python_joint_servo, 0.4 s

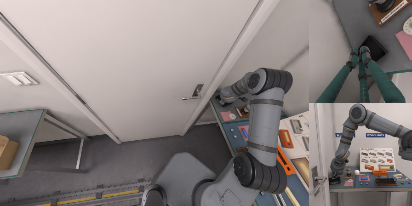R joints 10 -38 56 105 -132 32 -3, 735 123 58, 66 -8 -74, -48 -81 -33, 15. Torso joints 825. Base. Camera -8 213 793, 40 34 -85, 64 -77 0
arm.servo_j([0.176, -0.672, 0.971, 1.829, -2.311, 0.566, -0.048])
arm.gripper.move(0.015)
torso.move(0.825)
base.move(0.000, 0.000, 0.000)

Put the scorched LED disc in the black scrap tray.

arm.servo_j([0.178, -0.671, 1.007, 1.803, -2.323, 0.565, -0.045])
arm.gripper.move(0.009)
